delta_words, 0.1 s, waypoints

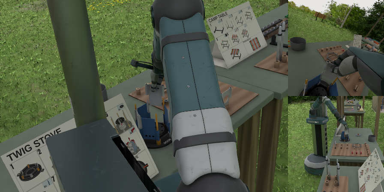R -19 566 1070, -29 94 19, 30 -10 95, 0, tips 15 41 124, 21 54 126, 4 54 125. Base. Camera 737, -5 49 87, 100 10 0

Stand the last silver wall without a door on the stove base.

R down 11 away 1 tipaway 0t501511496i500494498m500497499 B499500501
